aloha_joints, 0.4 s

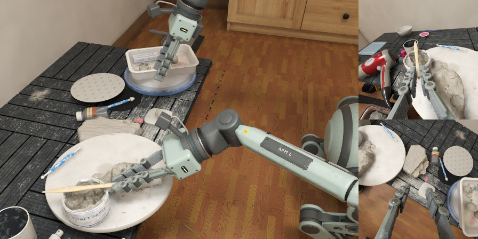R joints 81 3 -79 57 63 -73 33, 746 76 517, 40 15 -91, 35 -94 0, 40. L joints 41 53 -58 93 0 -58 82, 719 401 442, 80 37 -47, 41 -91 0, 9. Torso joints 17. Camera 475 809 972, 23 -75 -63, -96 -28 -1
[0.716, 0.923, -1.012, 1.622, 0.004, -1.019, 1.427, 0.08, 1.407, 0.056, -1.374, 0.988, 1.094, -1.266, 0.582, 0.35, 0.017]

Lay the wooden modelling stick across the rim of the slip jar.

[0.704, 0.915, -1.012, 1.594, -0.013, -0.995, 1.438, 0.05, 1.406, 0.056, -1.374, 0.988, 1.094, -1.266, 0.582, 0.35, 0.017]
